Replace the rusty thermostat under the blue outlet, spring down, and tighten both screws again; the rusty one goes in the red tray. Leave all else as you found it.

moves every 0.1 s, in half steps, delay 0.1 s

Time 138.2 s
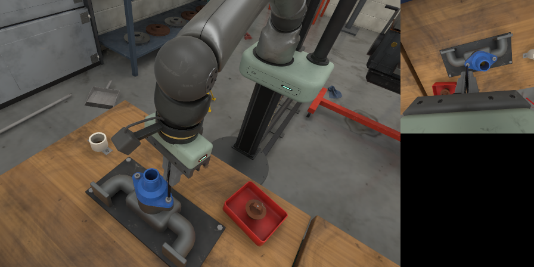C546 R499598311495600495428500569005e545527392

hold
hold
R500506500
R500512500
R500512500
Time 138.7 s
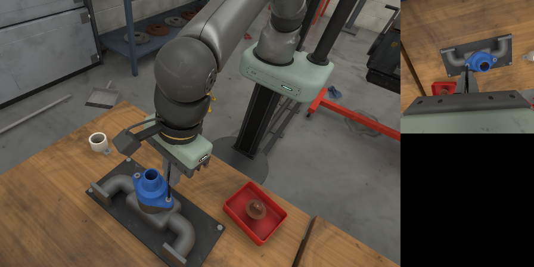C546 R499598311495600494427500568005e545527392

R500510500
hold
R500506500
R500506500
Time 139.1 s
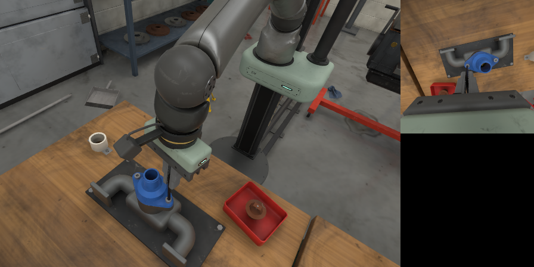C546 R499601311495600494427500568005e545527392

R499506502
hold
hold
hold
